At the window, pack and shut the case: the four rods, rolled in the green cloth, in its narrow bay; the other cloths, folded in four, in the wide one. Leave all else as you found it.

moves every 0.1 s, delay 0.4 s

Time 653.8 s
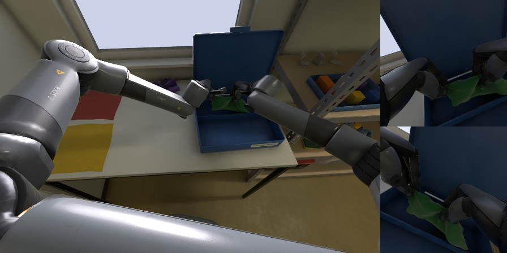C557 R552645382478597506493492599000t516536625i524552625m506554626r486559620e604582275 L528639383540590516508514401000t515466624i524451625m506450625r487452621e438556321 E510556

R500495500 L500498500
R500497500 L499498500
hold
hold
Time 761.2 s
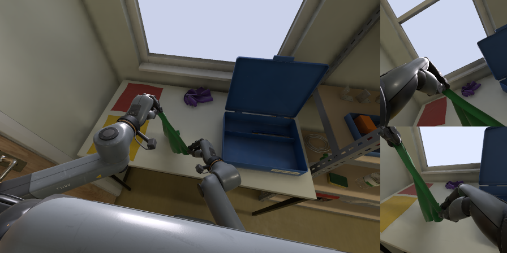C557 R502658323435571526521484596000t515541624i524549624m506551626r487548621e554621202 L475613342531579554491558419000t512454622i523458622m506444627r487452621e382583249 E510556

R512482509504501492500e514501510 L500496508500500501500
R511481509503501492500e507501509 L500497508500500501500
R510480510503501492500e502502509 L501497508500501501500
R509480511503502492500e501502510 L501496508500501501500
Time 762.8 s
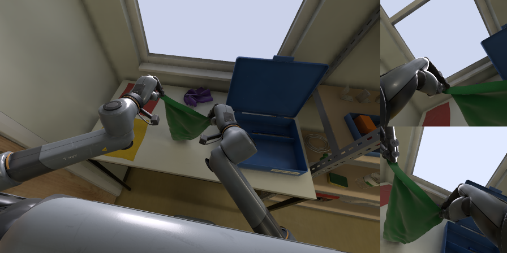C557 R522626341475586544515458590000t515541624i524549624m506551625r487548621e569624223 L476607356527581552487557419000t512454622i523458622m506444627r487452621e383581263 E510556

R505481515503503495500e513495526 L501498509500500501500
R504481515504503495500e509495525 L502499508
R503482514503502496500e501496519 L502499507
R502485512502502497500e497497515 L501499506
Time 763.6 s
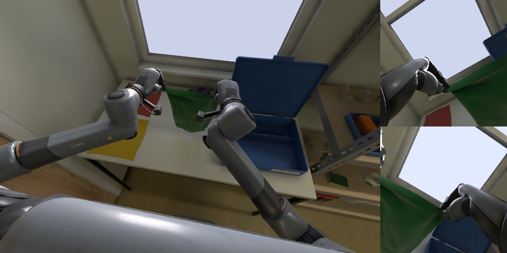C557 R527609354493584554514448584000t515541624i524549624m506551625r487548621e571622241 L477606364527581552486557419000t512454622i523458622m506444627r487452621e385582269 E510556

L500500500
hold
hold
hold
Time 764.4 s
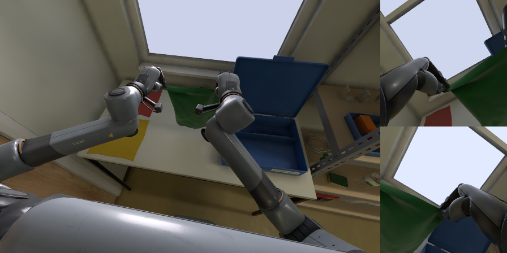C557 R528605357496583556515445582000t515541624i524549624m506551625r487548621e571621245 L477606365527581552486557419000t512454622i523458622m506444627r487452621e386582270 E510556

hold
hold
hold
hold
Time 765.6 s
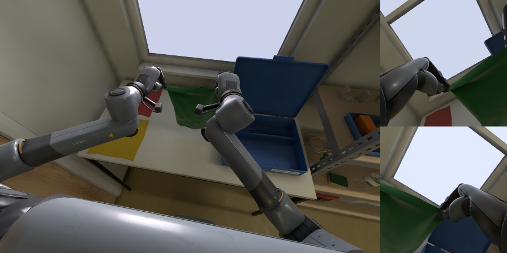C557 R527605357496583556515445582000t515541624i524549624m506551625r487548621e571621245 L477606365527581552486557419000t512454622i523458622m506444627r487452621e386582270 E510556

hold
hold
hold
hold
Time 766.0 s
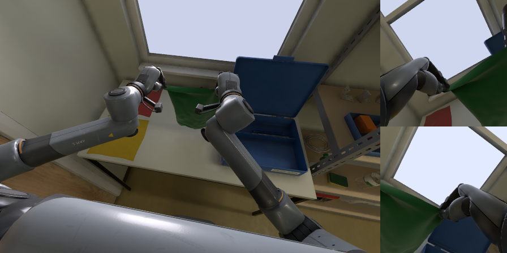C557 R527605357496583556515445582000t515541624i524549624m506551625r487548621e571621245 L477606365527581552486557419000t512454622i523458622m506444627r487452621e386582270 E510556

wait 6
R501500502 L500500503
R501500505 L501500506
R502500510 L502500509
R503500513 L502500512
R503500516 L503500516
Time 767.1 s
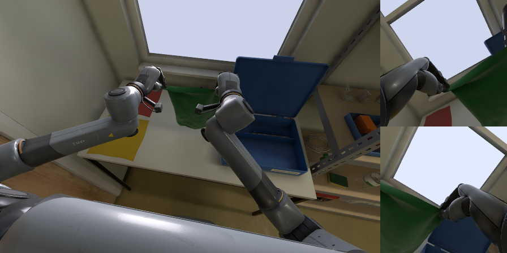C557 R527605357496583556515445582000t515541624i524549624m506551625r487548621e571621245 L477606365527581552486557419000t512454622i523458622m506444627r487452621e386582270 E510556

R503501517500499501500 L503501518499501501500
R504501517e508493514 L503501518e506498514
R504501518e509492515 L503501517500500500500e507500512
R504503517 L503503517e508503511
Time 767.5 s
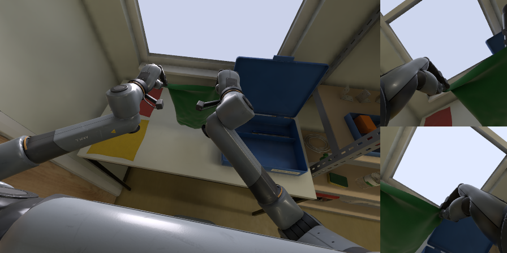C557 R528605361496583556515445582000t515541624i524549624m506551625r487548621e571620247 L478606369527581552486557419000t512454622i523458622m506444627r487452621e388583273 E510556

R504505516 L503505516500500500500
R502509509 L501509509
R500514501 L499513501
R499516495 L498517494
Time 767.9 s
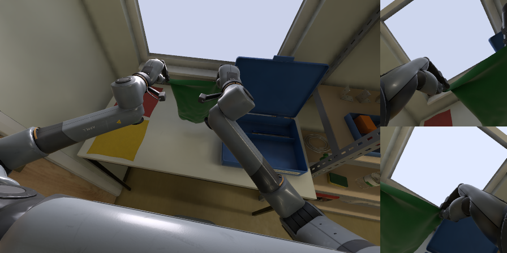C557 R529606368495583555515446583000t515541624i524549624m506551625r487548621e573618253 L480606377527582551485556419000t512454622i523458622m506444627r487452621e391583278 E510556

R498516492 L499516492
R498516491 L499516492
R499517492 L498516492
R499516492 L498516491
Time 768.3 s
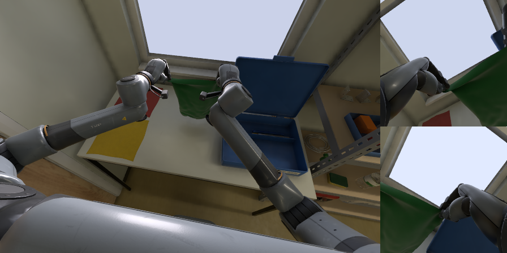C557 R530610372495583555515446583000t515541624i524549624m506551625r487548621e572617254 L480610381527582551485556418000t512454622i523458622m506444627r487452621e393586280 E510556

R499516490 L498516490
R498515489 L498515489
R498514488 L498514488e498504490
R498513487 L498513488e498503490
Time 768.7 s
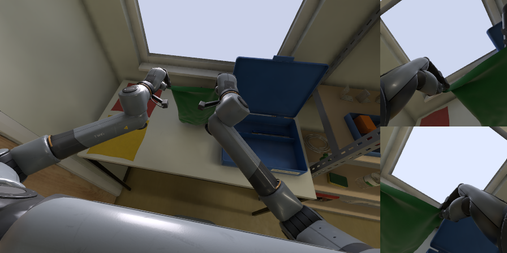C557 R530617370495583556515445583000t515541624i524549624m506551625r487548621e572619249 L480617378527582551485556419000t512454622i523458622m506444627r487452621e394591276 E510556

R498513487 L498513487
R498513487e504502488 L498513487
R498512486e504502488 L497512486
R498512486 L497512486
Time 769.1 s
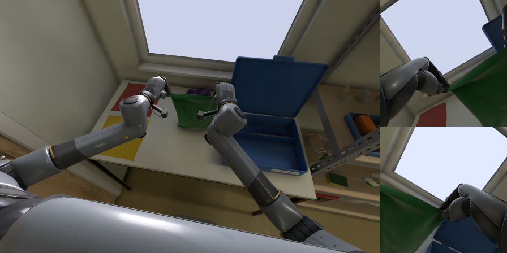C557 R529624365495583556515445583000t515541624i524549624m506551625r487548621e571621244 L479624373527582551485556419000t512454622i523458622m506444627r487452621e394594271 E510556

R498512486 L498511486
R498512486 L498512486
R498512486 L497512486
R497512486 L497512486
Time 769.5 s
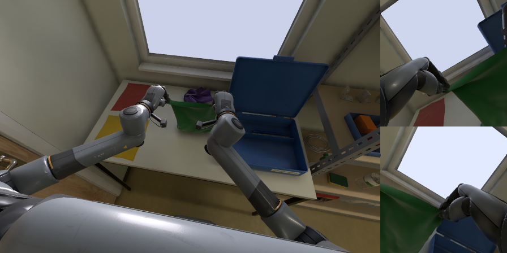C557 R528629359495583556515445582000t515541624i524549624m506551625r487548621e572622238 L478629367527582551485556419000t512454622i523458622m506444627r487452621e393596265 E510556

R498511486 L498511486
R498512486 L498512486
R498512486 L497512486
R498513487 L497512487
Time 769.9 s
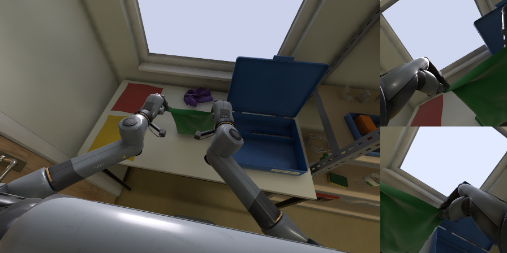C557 R527634353495583556515446582000t515541624i524549624m506551625r487548621e572623231 L476635361527582551485556419000t512454622i523458622m506444627r487452621e393598258 E510556

R498513487 L498513487e501502488
R498513487 L498513487e501501488
R498513487 L498512487e502503486
R498513486 L498512486
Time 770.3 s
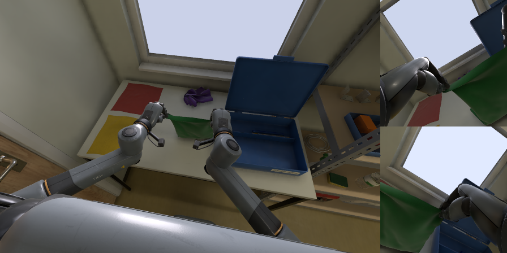C557 R526639347495583556515445582000t515541624i524549624m506551625r487548621e571623225 L475640355527582551485556419000t512454622i523458622m506444627r487452621e394600251 E510556

R498512486 L497513486
R498512487 L497512487
R498513487e504498491 L498513487
R498513487 L498513487
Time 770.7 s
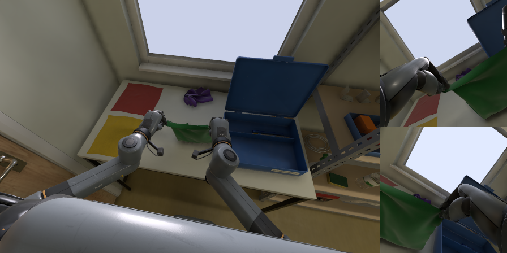C557 R525645341495583556515445582000t515541624i524549624m506551625r487548621e571623219 L474645350527582551485556419000t512454622i523458622m506444627r487452621e395602246 E510556

R498512487 L498512487
R498511488 L497511488
R498510489 L498510489
R499507492 L499507493
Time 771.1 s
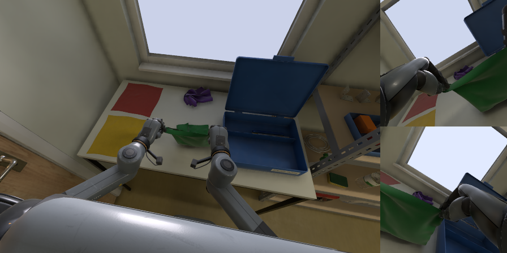C557 R524650337495583556515445582000t515541624i524549624m506551625r487548621e572622214 L473650345527582551485556419000t512454622i523458622m506444627r487452621e396603239 E510556

R499505495 L499505495
R500503498
hold
hold
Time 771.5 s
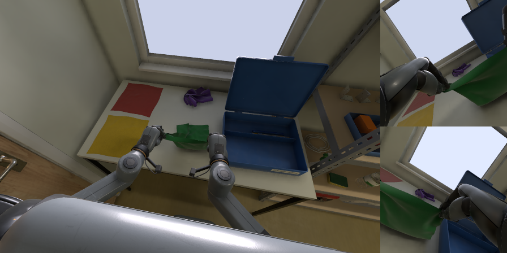C557 R523655331495583556515445582000t515541624i524549624m506551625r487548621e572622211 L472655339527581552485556419000t512454622i523458622m506444627r487452621e397604234 E510556

hold
hold
hold
R500501498 L499502498
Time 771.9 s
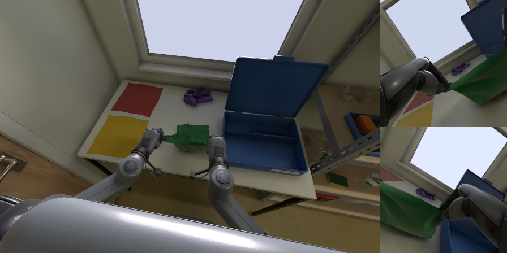C557 R523657329495583556515445582000t515541624i524549624m506551625r487548621e572622210 L472657337527582551485556419000t512454622i523458622m506444627r487452621e397603233 E510556

R499503496 L499503496
R499506494 L499506494
R499508492499499499500 L499508492
R499510490 L498509490
R499510489500500500500 L498510489
R498511488 L498511488
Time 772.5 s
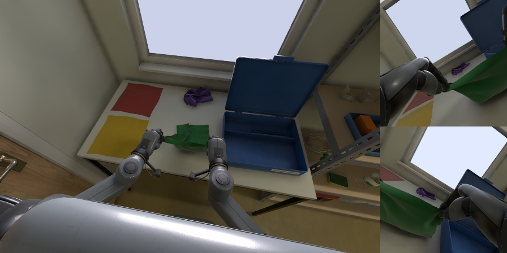C557 R522657328495583556515445582000t515541624i524549624m506551625r487548621e572621209 L472657336527581551485556419000t512454622i523458622m506444627r487452621e397603232 E510556

R498511488 L498511488
R499511489 L498511488499500500500
R499511489500500499500 L498511489
R498511489 L498511489
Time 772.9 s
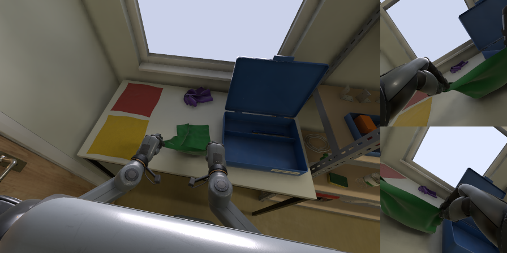C557 R522662324495583555514446583000t515541624i524549624m506551625r487548621e573621207 L471662332527581552485556419000t512454622i523458622m506444627r487452621e397602231 E510556

R498511488 L498511488
R498511488 L498511488
R499510489 L498510489
R499511489 L498511488
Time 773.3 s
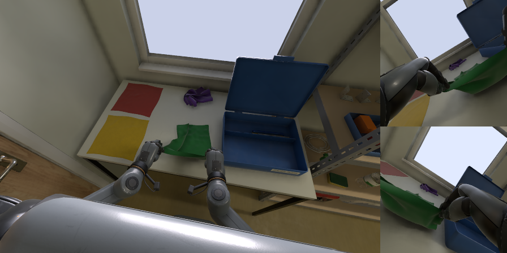C557 R521666319496583556514445583000t515541624i524549624m506551625r487548621e574620205 L470666327527582551485556418000t512454622i523458622m506444627r487452621e396601230 E510556

R498511488 L498511488
R498511488 L498510489
R498511489 L498511488500501500500
R498511489 L497511488
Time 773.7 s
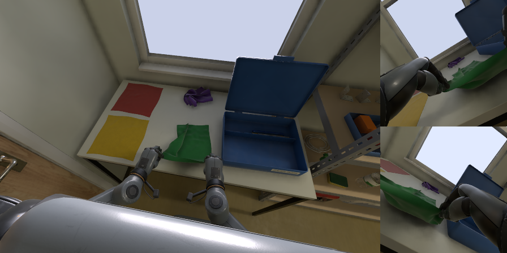C557 R520671314496583556514445583000t515541624i524549624m506551625r487548621e575619203 L470671322527582551485556418000t512454622i523458622m506444627r487452621e395600230 E510556

R498510488 L498511489
R499511488 L498510489
R499511488 L498510488
R498510488 L498511488
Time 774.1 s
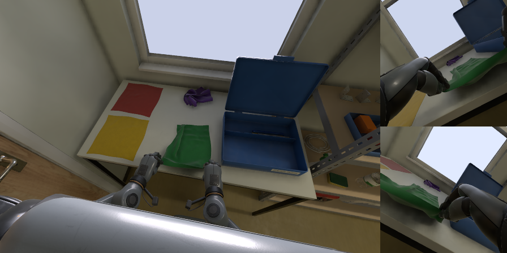C557 R519675309496583556514445583000t515541624i524549624m506551625r487548621e576619203 L469675318527582551485556418000t512454622i523458622m506444627r487452621e394600230 E510556

R498510488499500500500 L498511488
R499510488 L498510488
R499510488 L497510488
R498509489 L497508490
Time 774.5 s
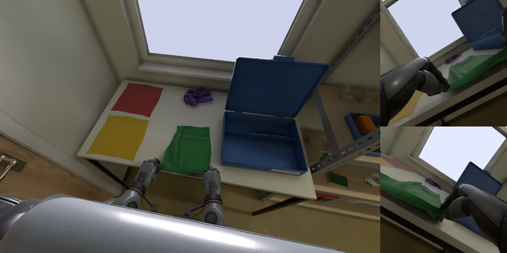C557 R518680304496583556514445583000t515541624i524549624m506551625r487548621e577618202 L467680312527582551485556418000t512454622i523458622m506444627r487452621e394599230 E510556

R498508490 L496507491
R499506492 L497506493
R500504495 L498504495
hold
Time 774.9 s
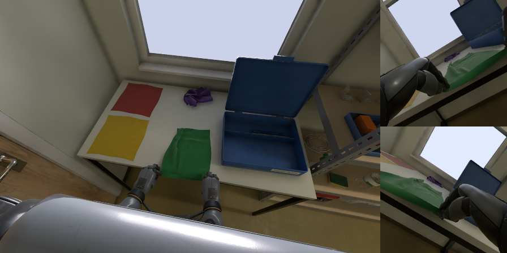C557 R518685299496583555514446583000t515541624i524549624m506551625r487548621e577618201 L467685307527582551485556418000t512454622i523458622m506444627r487452621e394600230 E510556

hold
hold
hold
hold
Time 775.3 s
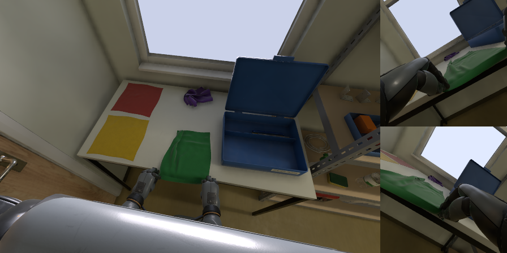C557 R517687296496583555514446583000t515541624i524549624m506551625r487548621e577618201 L466687304527582551485556418000t512454622i523458622m506444627r487452621e395600229 E510556

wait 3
Rt505527488i499485493m500491495r500501500 Lt507480491i499507496m500513493r500499500
Rt503514494i500496498m500499498r499507501 Lt506492496i500497500m500505495r499493500
Rt502496498i501510500m500510499r499514501 Lt504510501i501485503m500495497r498483502
Rt502486499i501516501m500515500r499516500 Lt502518501i502477503m500491497r499484500
Rt502484500i501514500m500514500r499512500 Lt502522503i502481503m500491498r499488500
Ri501512500m500508500r499507500 Lt503521503i501485503r500495498
Rt500495501i500504500m500502500r500503500 Lt503507501i501493501m500498500r500498499
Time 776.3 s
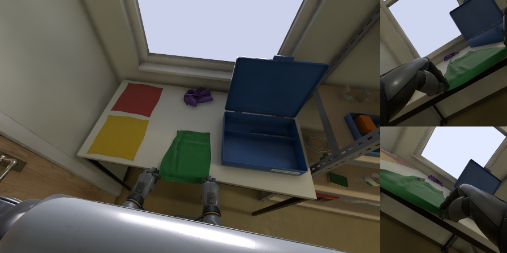C557 R517687296496583555514446583000t515541624i524550625m506553625r487551621e577618201 L466687304527582551485556418000t512453621i523457621m506442627r487449621e395600229 E510556

Ri500501500 Lt502501500
Rt500501500m500499500 Lt502498500
hold
hold
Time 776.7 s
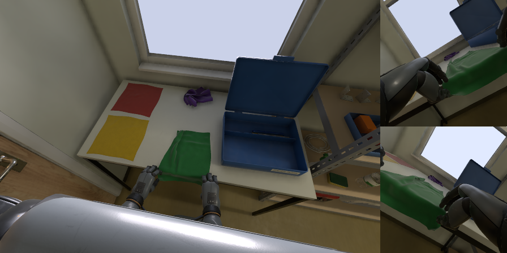C557 R517687296496583555514446583024t517526623i525566625m506567625r486566621e577618201 L465687304527582551485556418022t515474623i525438624m506433624r486434621e394600229 E510556

hold
hold
hold
R500497499 L499497499
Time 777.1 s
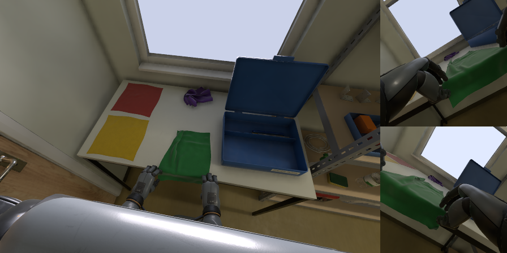C557 R517687296496583555514446583023t517527624i525566625m506566625r486566621e577618201 L465687304527582551485556418023t517473623i525434625m506434624r486434621e395600229 E510556

R501493497 L498494498499500500500
R502489496499500501500 L496489497498499500500
R503485497498500501500 L495485498497499500500
R503481498497501501500 L493482499496500500500
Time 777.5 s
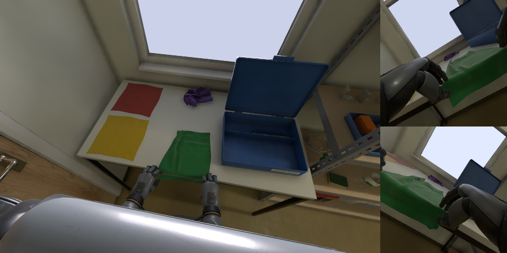C557 R517687296496583555514446583023t517527624i525566625m506566625r486566621e577618201 L465687304527582551485556418022t517473623i525434625m506434624r486434621e395600229 E510556

R504479499496501501500 L493480502495500501500e491484490
R504478502495500500500 L494479505494499502500
R504478506495500500500 L495480508494499502500
R505479510495501500500 L496482513494499502500
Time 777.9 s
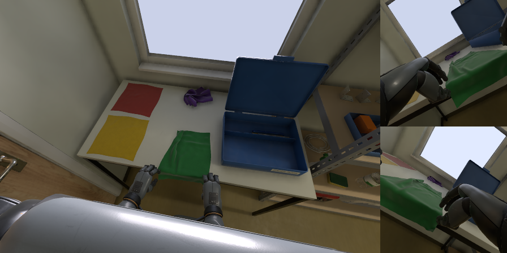C557 R518681294495585553515448584023t517527624i525566625m506566625r486566621e578616197 L464682303527584548485552416022t517473623i525434625m506434624r486434621e392596227 E510556

R504482513494501500500 L497484516494499503500
R505484517493501500500 L499485519494499503500
R505485518493501500500 L500487520494499503500
R505486520493501500500 L501489521494499504500
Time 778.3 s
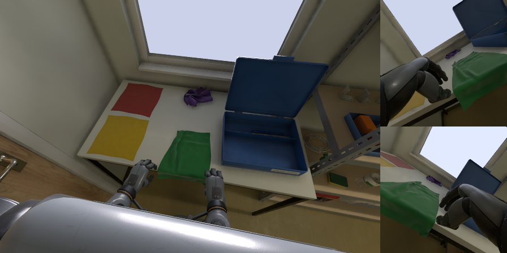C557 R520672296495588547516455588023t517527624i525566625m506566625r486566621e578614191 L461673306524588540485544412022t517473623i525434625m506434624r486434621e389590223 E510556

R504488520493501499500 L501491521495499504500
R503491519494500499500 L500494520495499504500
R503493517495500499500 L500495517496499503500
R502494513496500500500 L501496513497500502500
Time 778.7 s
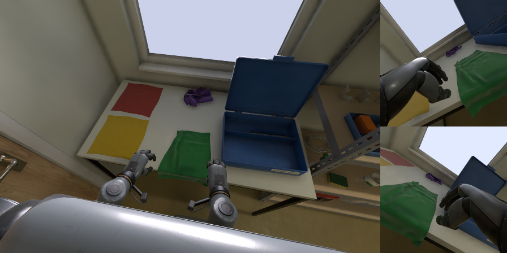C557 R522666302495593537517464592023t517527624i525566625m506566625r486566621e573615191 L460667314520593532484535408022t517473623i525434625m506434624r486434621e390590221 E510556

R501496508497500500500 L501498508498500502500
R501498504 L500498504
L500499501
hold
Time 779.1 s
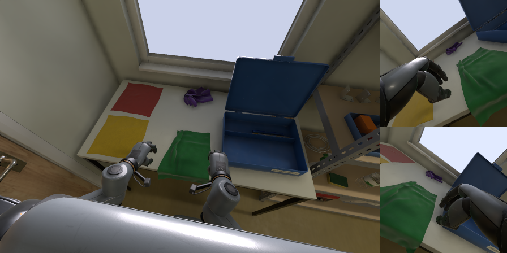C557 R524662310496596529517472595023t517527624i525566625m506566625r486566621e570618196 L461665321515596526483528405022t517473623i525434625m506434624r486434621e387590231 E510556

hold
R500500504 L502500504500500499500e499499506
R500500509501500500500 L503500508500501498500e500501508
R500500515 L505500513501502497500e502505507
R500500520502499499500 L507501517502502496500e505509506
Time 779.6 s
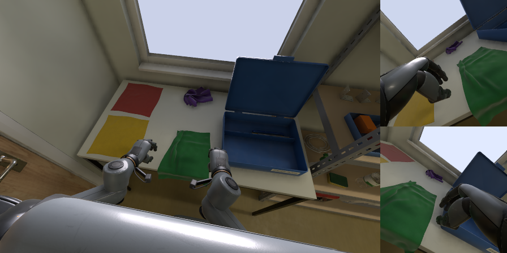C557 R524662311496596527517474595023t517527624i525566625m506566625r486566621e570619199 L461664323514596524483526405022t517473623i525434625m506434624r486434621e386590235 E510556

R500500524 L509500520503503495500e507511508
R500500526502499499500 L509501522503504495500
R500500527502499499500e500505524 L510501524503504494500
R500501527502499499500 L510501524503503494500
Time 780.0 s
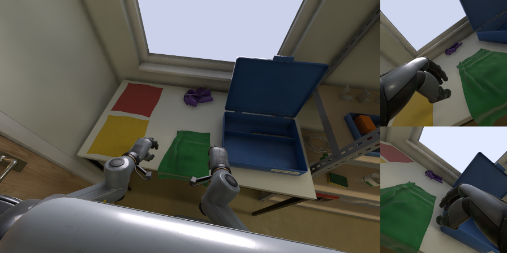C557 R524662315496596528517473595023t517527624i525566625m506566625r486566621e569620202 L462664326517595525482527405022t517473623i525434625m506434624r486434621e387591238 E510556

R500501528502499499500 L510501523503503494500
R500501528502498499500 L511502523503503494500
R500501527503498499500 L511502523503503494500
R500502527e500501523 L511503523503503495500
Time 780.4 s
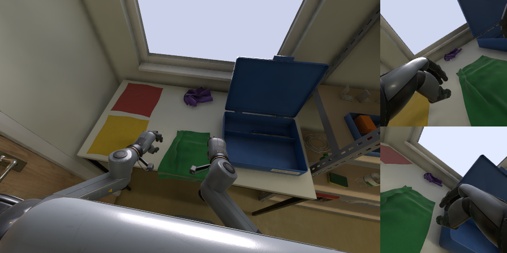C557 R524662325497595530515470594023t517527624i525566625m506566625r486566621e568623212 L466665334524593527480532407022t517473623i525434625m506434624r486434621e390596242 E510556

R500502527502499500500e505499527 L511503523503503495500
R500503528502499500500e510497530 L511504523502503495500
R501504527502499499500e506497528 L511504523502503495500
R501505526502499499500e500497524 L512505523502503496500
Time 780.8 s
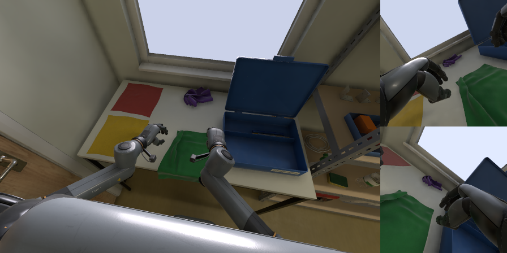C557 R524663338498594534512467594023t517527624i525566625m506566625r486566621e567624222 L472665345535589530479539410022t517473623i525434625m506434624r486434621e397604244 E510556

R501507526502499500500e502495525 L512506521502502496500
R502509525e505494527 L512507520502501497500
R503515520e502495522 L513511518
R503521514e497496515 L513514517501501499500
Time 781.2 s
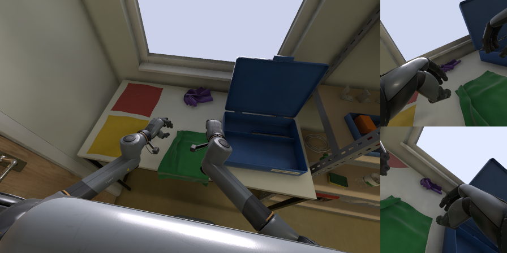C557 R524664350498593536510464593023t517527624i525566625m506566625r486566621e570623234 L477667356543585531478543413022t517473623i525434625m506434624r486434621e406612248 E510556

R501525509e497496513 L511518512
R501526506e500496514 L508522507
R502524503e499497511 L504522504
R501521501 L502519502
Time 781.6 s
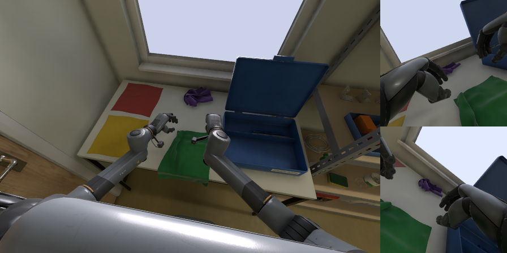C557 R525669361498593537509463592023t517527624i525566625m506566625r486566621e570621245 L482670364547582532477546414022t517473623i525434625m506434624r486434621e417617253 E510556

R500516500 L501515500
R500511500 L501511500
R500505500 L500505500
hold
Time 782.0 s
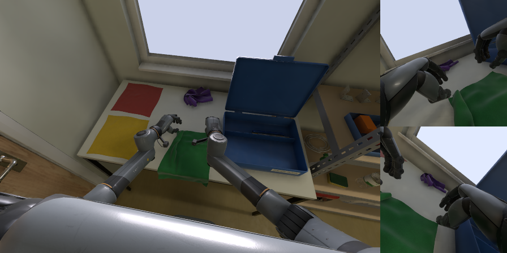C557 R525678364499593538509463592023t517527624i525566625m506566625r486566621e569619251 L486678368548582532477547415022t517473623i525434625m506434624r486434621e430622256 E510556

hold
Lt499500500
hold
hold
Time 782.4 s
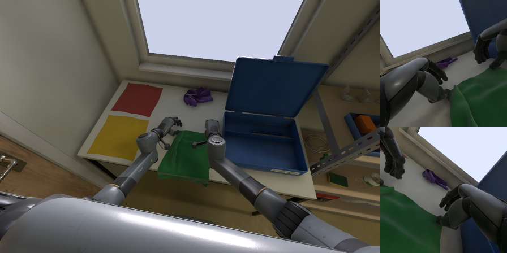C557 R525685364498593538509463592023t517527624i525566625m506566625r486566621e568619252 L486684369548582532477547415022t517473623i525434625m506434624r486434621e435623257 E510556

R500501500 L500501500
R500502500
R499502501 L501501501
L501502501
R500502501 Lt500501501
L500501500
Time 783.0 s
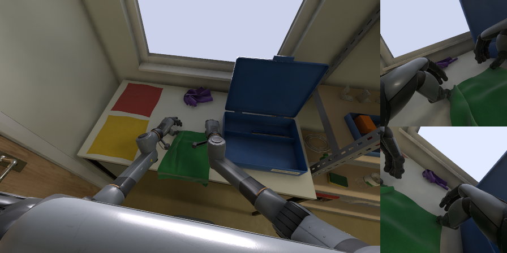C557 R525685364498593538509463592023t517527624i525566625m506566625r486566621e568619252 L486684369548582532477547415022t517472623i525434625m506434624r486434621e435623256 E510556

Lt499503501
hold
hold
L500502501
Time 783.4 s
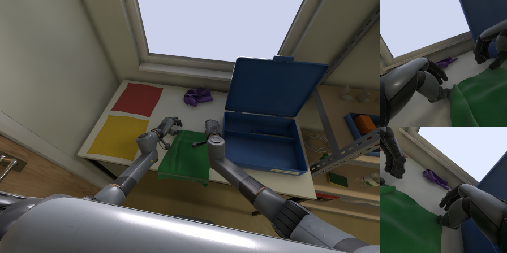C557 R525686364498593538509463592021t517528623i525566625m506566625r486566621e567619253 L486684369548582532477547415021t517471623i525434625m506434624r486434621e436623257 E510556

R501501501t500498501 L499502502t499504501
R502501503 L497502504
R503502504 L495502505t499505500
R503502504 L494502507
R504501504 L493503508
R505501505 L492503509
R505501505t498498500 L491503509t497504501
